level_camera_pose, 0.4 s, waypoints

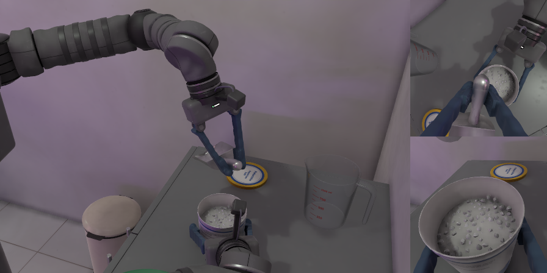R 35 657 654, -11 46 88, 99 0 12, 108. L 55 485 663, 32 93 -15, -87 22 -45, 14. Camera 1570, 0 53 85, 100 0 0
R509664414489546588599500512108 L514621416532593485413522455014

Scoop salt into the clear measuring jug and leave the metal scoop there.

R509664414489546588599500512103 L504609410523588458403522492000
